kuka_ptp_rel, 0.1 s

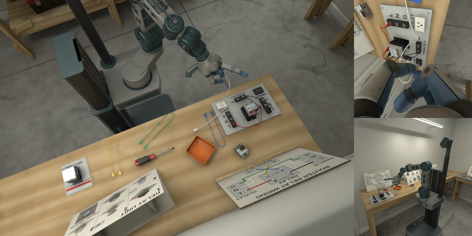R joints -36 109 -6 120 -20 34 -104, 410 -259 1052, 41 -38 -83, 67 74 0, 0, tips 0 -5 156, -23 0 98, 0 13 156, -126 0 136. Torso joints 574. Base. Camera 77 -739 1996, 8 38 -92, 93 -37 -7

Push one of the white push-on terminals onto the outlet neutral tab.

; hold
